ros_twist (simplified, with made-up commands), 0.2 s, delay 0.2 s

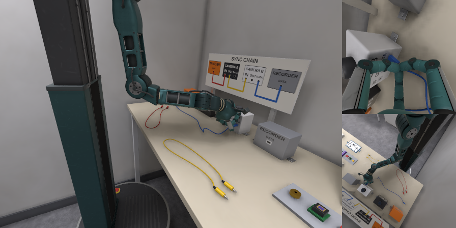R 542 -31 44, 56 20 -80, -80 -12 -59, 2, tips 0 -7 134, 8 5 137, -9 5 137. Base. Camera 129 -652 377, 16 91 -38, 99 -16 4

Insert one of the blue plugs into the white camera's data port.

twist: {linear: {x: -0.042, y: -0.011, z: 0.066}, angular: {x: 0.00, y: 0.00, z: 0.00}}
gripper: {position: 0.021}
thumb: {thumb_x: 0.000, thumb_y: -0.006, thumb_z: 0.000}
index: {index_x: 0.005, index_y: 0.005, index_z: 0.003}
middle: {middle_x: -0.005, middle_y: 0.005, middle_z: 0.002}
cmd_vel: {linear: {x: 0.000, y: 0.000}, angular: {z: 0.00}}
